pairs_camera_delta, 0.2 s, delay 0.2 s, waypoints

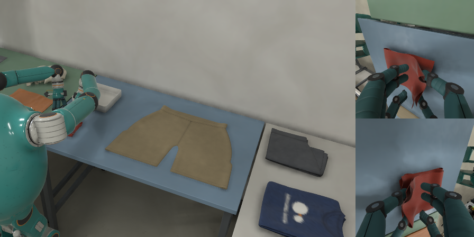R -540 0 2008, -33 91 25, -22 18 -96, 24, tips 0 -21 145, 12 20 147, -12 20 146. L -621 -17 2028, 7 98 17, 22 -18 96, 24, tips 0 21 145, 12 -20 146, -12 -20 146. Base. Camera 2093, 9 -80 -60

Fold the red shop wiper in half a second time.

R: position x=+4 y=-11 z=+11 rotation rx=+3.7 ry=+1.1 rz=-0.9 grip=-1 thumb thumb_x=+0 thumb_y=+0 thumb_z=+0 index index_x=+0 index_y=+0 index_z=+0 middle middle_x=+0 middle_y=+0 middle_z=+0 | L: position x=+5 y=-10 z=+12 rotation rx=+3.9 ry=+0.9 rz=-0.5 grip=-1 thumb thumb_x=+0 thumb_y=+0 thumb_z=+0 index index_x=+0 index_y=+0 index_z=+0 | base forward=+0 left=+0 turn_left=+0.0
